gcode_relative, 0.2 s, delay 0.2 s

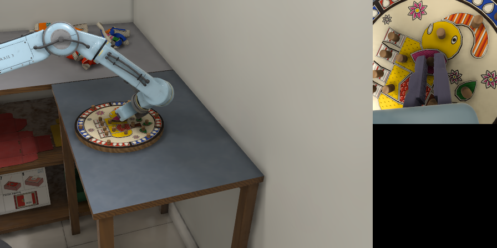R 632 -1 45, -42 62 -67, 83 56 -1, 10. Base. Camera 292 -1278 831, 35 77 -53, 92 -38 6

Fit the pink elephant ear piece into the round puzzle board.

G91 G1 X0.0 Y0.0 Z0.0 A0.0 B0.0 C0.0 S0.0
